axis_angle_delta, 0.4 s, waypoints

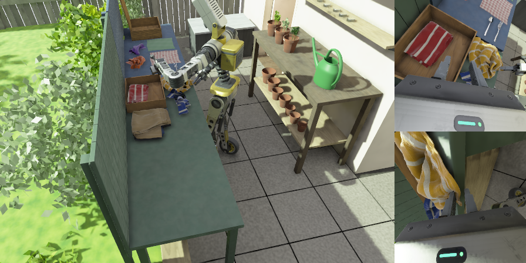R 298 -96 800, 44 66 -61, -33 -51 -79, 21. L 424 249 1057, 54 -45 -71, -59 -80 6, 45. Base. Camera -727 1748 2112, 36 -65 -66, -89 -46 -3

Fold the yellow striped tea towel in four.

right position: -0.1 -0.2 -0.2; rotation: -0.68 0.72 -0.12 0.8; gripper: 1.4
left position: 0.0 0.0 0.0; rotation: 0.04 -0.11 0.99 0.1
base: 0.0 0.0 0.0
